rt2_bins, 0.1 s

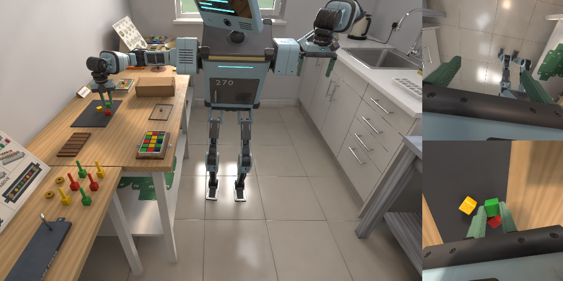R 212 -677 58, -1 0 -100, -29 96 0, 24. L 332 320 299, 0 0 -100, 0 -100 0, 110. Base. Camera 1331 -51 675, -80 -5 -60, -6 100 1

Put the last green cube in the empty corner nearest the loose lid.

0 136 139 135 128 130 139 203 128 128 128 128 128 128 0 128 128 128
